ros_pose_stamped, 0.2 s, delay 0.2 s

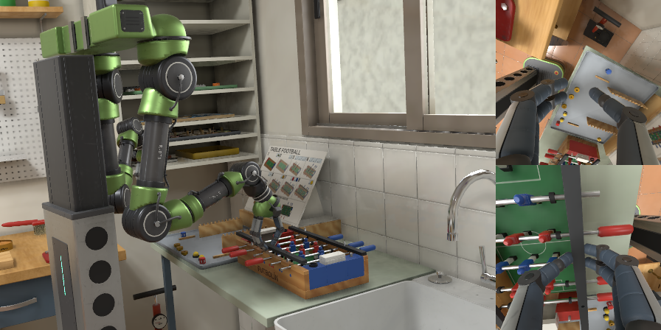R 377 -227 116, -4 0 -100, -99 16 4, 13, tips 0 -15 145, 12 15 146, -12 15 147. L 335 441 251, 0 0 -100, 98 20 0, 32, tips 0 25 145, 12 -24 147, -12 -24 147. Base. Camera -653 -1521 589, 60 79 -13, 79 -61 -7
right_pose: {position: {x: 0.3772, y: -0.2269, z: 0.1163}, orientation: {x: 0.647, y: -0.763, z: -0.013, w: 0.018}}
right_gripper: {position: 0.0127}
right_thumb: {thumb_x: 0.0000, thumb_y: -0.0149, thumb_z: 0.1447}
right_index: {index_x: 0.0115, index_y: 0.0152, index_z: 0.1462}
right_middle: {middle_x: -0.0115, middle_y: 0.0147, middle_z: 0.1465}
left_pose: {position: {x: 0.3351, y: 0.4408, z: 0.2515}, orientation: {x: 0.632, y: 0.775, z: -0.001, w: 0.001}}
left_gripper: {position: 0.0317}
left_thumb: {thumb_x: 0.0000, thumb_y: 0.0248, thumb_z: 0.1454}
left_index: {index_x: 0.0115, index_y: -0.0239, index_z: 0.1468}
left_middle: {middle_x: -0.0115, middle_y: -0.0239, middle_z: 0.1468}
base: {forward: 0.0000, left: 0.0000, turn_left: 0.000}

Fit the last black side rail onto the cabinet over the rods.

right_pose: {position: {x: 0.3774, y: -0.2267, z: 0.1047}, orientation: {x: 0.647, y: -0.763, z: -0.013, w: 0.017}}
right_gripper: {position: 0.0005}
right_thumb: {thumb_x: 0.0000, thumb_y: -0.0012, thumb_z: 0.1394}
right_index: {index_x: 0.0115, index_y: 0.0048, index_z: 0.1426}
right_middle: {middle_x: -0.0115, middle_y: 0.0028, middle_z: 0.1417}
left_gripper: {position: 0.0312}
left_thumb: {thumb_x: 0.0000, thumb_y: 0.0247, thumb_z: 0.1454}
left_index: {index_x: 0.0115, index_y: -0.0236, index_z: 0.1467}
left_middle: {middle_x: -0.0115, middle_y: -0.0235, middle_z: 0.1467}
base: {forward: -0.0001, left: -0.0001, turn_left: 0.000}
